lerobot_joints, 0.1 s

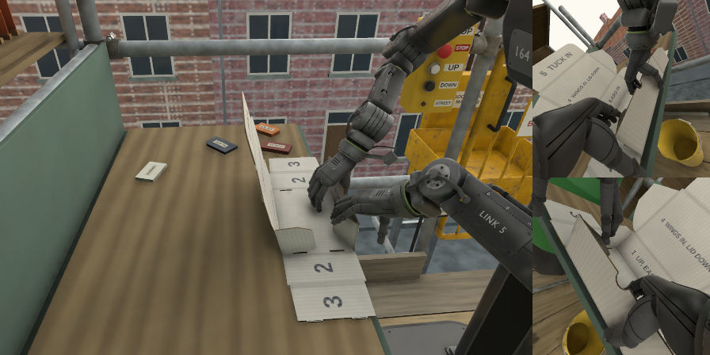R joints 14 51 -62 116 8 -51 52, 378 -159 33, -2 -1 -100, 94 35 -2, 45, tips 13 12 104, 18 73 105, 3 67 104, -11 64 102, -23 66 92. L joints 32 34 -84 117 -1 -55 54, 360 -22 78, 13 -12 -98, -74 65 -18, 79, tips 13 6 104, 18 -87 105, 3 -84 105, -10 -84 102, -23 -81 89. Torso joints 840. Base. Camera 605 507 559, -10 -83 -56, -99 11 1
{"right_j1.pos": 14.5, "right_j2.pos": 51.3, "right_j3.pos": -61.5, "right_j4.pos": 116.2, "right_j5.pos": 8.3, "right_j6.pos": -51.3, "right_j7.pos": 51.7, "right_grip.pos": 56, "right_thumb_x.pos": 13.1, "right_thumb_y.pos": 12.4, "right_thumb_z.pos": 104.2, "right_index_x.pos": 17.5, "right_index_y.pos": 73.0, "right_index_z.pos": 104.8, "right_middle_x.pos": 3.3, "right_middle_y.pos": 66.5, "right_middle_z.pos": 104.5, "right_ring_x.pos": -10.7, "right_ring_y.pos": 64.4, "right_ring_z.pos": 102.2, "right_little_x.pos": -23.4, "right_little_y.pos": 65.9, "right_little_z.pos": 92.0, "left_j1.pos": 32.4, "left_j2.pos": 33.6, "left_j3.pos": -84.4, "left_j4.pos": 117.2, "left_j5.pos": -1.2, "left_j6.pos": -54.5, "left_j7.pos": 54.3, "left_grip.pos": 98, "left_thumb_x.pos": 12.7, "left_thumb_y.pos": 6.0, "left_thumb_z.pos": 104.5, "left_index_x.pos": 17.5, "left_index_y.pos": -87.3, "left_index_z.pos": 104.9, "left_middle_x.pos": 3.3, "left_middle_y.pos": -84.2, "left_middle_z.pos": 105.3, "left_ring_x.pos": -10.3, "left_ring_y.pos": -83.6, "left_ring_z.pos": 101.7, "left_little_x.pos": -23.0, "left_little_y.pos": -81.0, "left_little_z.pos": 89.3, "t1.pos": 840.3, "forward.pos": 0.0, "left.pos": 0.0, "turn_left.pos": 0.0}

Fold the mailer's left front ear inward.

{"right_j1.pos": 14.8, "right_j2.pos": 51.1, "right_j3.pos": -61.9, "right_j4.pos": 115.7, "right_j5.pos": 9.3, "right_j6.pos": -51.7, "right_j7.pos": 51.2, "right_grip.pos": 54, "right_thumb_x.pos": 13.0, "right_thumb_y.pos": 13.1, "right_thumb_z.pos": 104.2, "right_index_x.pos": 17.7, "right_index_y.pos": 71.7, "right_index_z.pos": 105.1, "right_middle_x.pos": 3.4, "right_middle_y.pos": 66.0, "right_middle_z.pos": 104.7, "right_ring_x.pos": -10.7, "right_ring_y.pos": 64.2, "right_ring_z.pos": 102.2, "right_little_x.pos": -23.4, "right_little_y.pos": 65.8, "right_little_z.pos": 92.0, "left_j1.pos": 30.7, "left_j2.pos": 39.7, "left_j3.pos": -81.6, "left_j4.pos": 126.3, "left_j5.pos": -8.2, "left_j6.pos": -56.8, "left_j7.pos": 58.7, "left_grip.pos": 92, "left_thumb_x.pos": 12.7, "left_thumb_y.pos": -0.5, "left_thumb_z.pos": 106.0, "left_index_x.pos": 17.6, "left_index_y.pos": -83.4, "left_index_z.pos": 105.8, "left_middle_x.pos": 3.3, "left_middle_y.pos": -83.5, "left_middle_z.pos": 105.3, "left_ring_x.pos": -10.3, "left_ring_y.pos": -81.4, "left_ring_z.pos": 101.8, "left_little_x.pos": -23.4, "left_little_y.pos": -81.8, "left_little_z.pos": 88.9, "t1.pos": 839.5, "forward.pos": 0.1, "left.pos": -0.1, "turn_left.pos": 0.0}
